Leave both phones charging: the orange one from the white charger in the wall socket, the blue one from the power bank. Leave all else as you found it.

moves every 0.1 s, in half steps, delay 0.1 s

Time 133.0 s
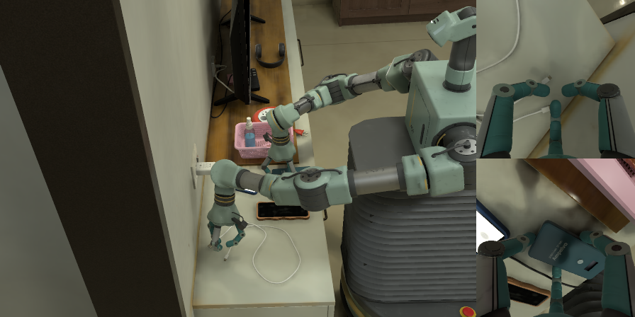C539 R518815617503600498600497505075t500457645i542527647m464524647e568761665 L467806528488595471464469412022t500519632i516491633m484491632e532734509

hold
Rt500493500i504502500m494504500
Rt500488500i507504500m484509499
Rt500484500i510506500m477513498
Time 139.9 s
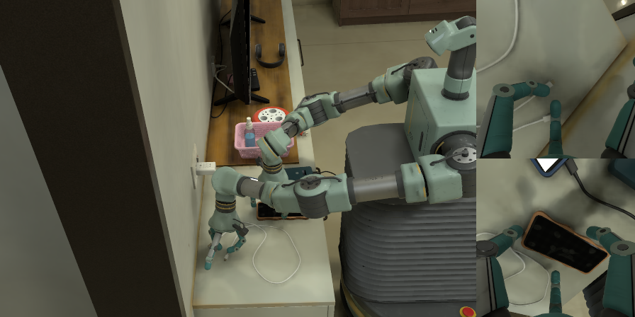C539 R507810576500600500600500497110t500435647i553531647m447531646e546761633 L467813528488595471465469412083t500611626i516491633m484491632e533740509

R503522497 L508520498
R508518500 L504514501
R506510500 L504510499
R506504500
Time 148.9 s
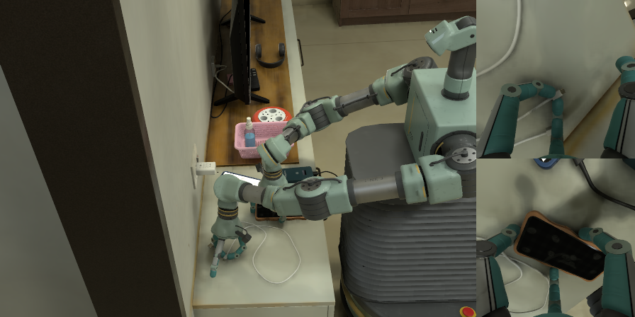C539 R507815575500600500600500496098t500432646i546523647m455523647e548765632 L468819528489595471467469411065t500599637i511497632m489497630e533743510

Rt500503503
hold
hold
R502488499 L504490499
R502476499 L504486499
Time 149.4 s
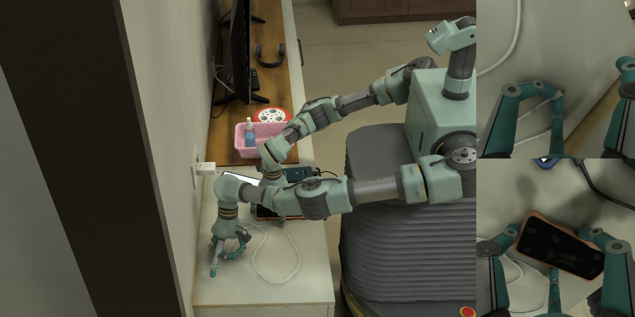C539 R507815575500600500600500496098t500431648i546523647m454522647e548765632 L468819528489595471467469411065t500599637i511497632m489497630e533743510

R502458499 L503480497
R500444500 L504476499
R500438500 L504468499
R502444499 L504462501
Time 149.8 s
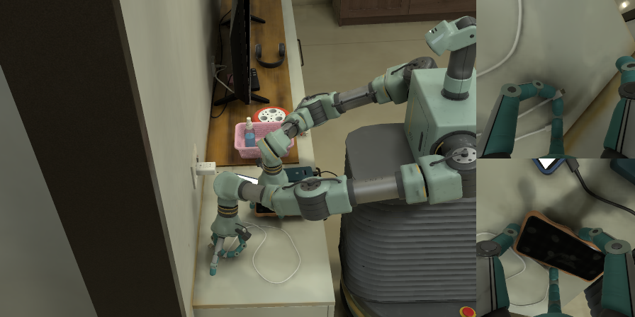C539 R507809576500600500600500496098t500431648i546523647m454522647e546761633 L469816528489595471467469411065t500599637i511497632m489497630e533741508

R502460499 L502460499
L504462499
L503472497
hold
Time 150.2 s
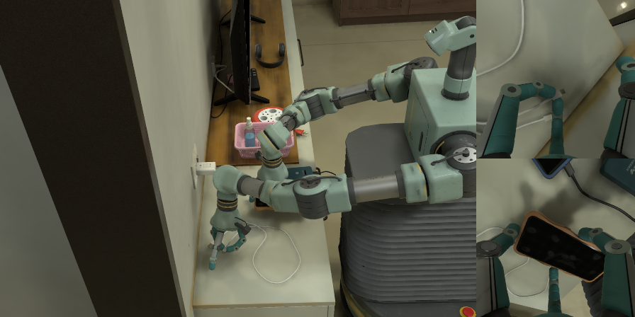C539 R507803576500600500600500496098t500431648i546523647m454522647e544755634 L469810528489595471467469411065t500599637i511497632m489497630e532737506

hold
hold
R496492507502506499500 L509494503501508498500
R488488516504512499500 L517492507503518497500
R482484524508518498500 L527488513505530496500
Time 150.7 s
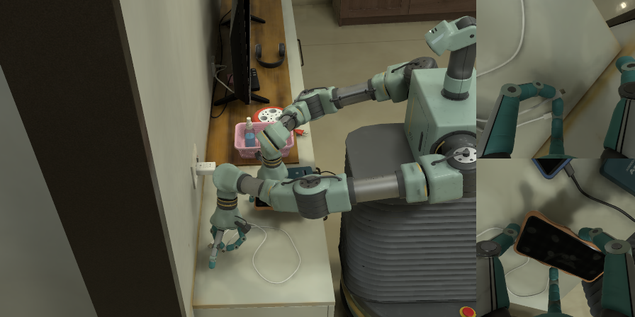C539 R507803576500600500600500495098t500431648i546523647m454522647e543755634 L469809528489595471466469411065t500599637i511497632m489497630e531736505

R482484524507520496500 L531486514505536496500
R482484524507520496500 L536484516507540494500
R482484524507518496500 L539484518507542494500
R481484527510518497500 L539484518508544491500
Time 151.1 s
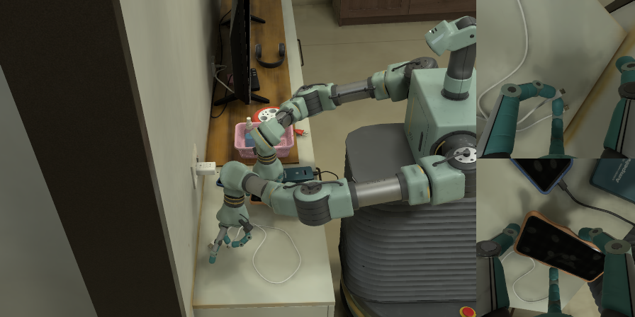C539 R504801580503600504599498484098t500431648i546523647m454522647e542751635 L474807530486596477448473419065t500599637i511497632m488497630e531734496

R480484525510518497500 L537484518508544493500
R482484524508520498500 L536484516507544494500
R482484524508520498500 L537484518507542494500
R484484522508520498500 L536484516507542496500
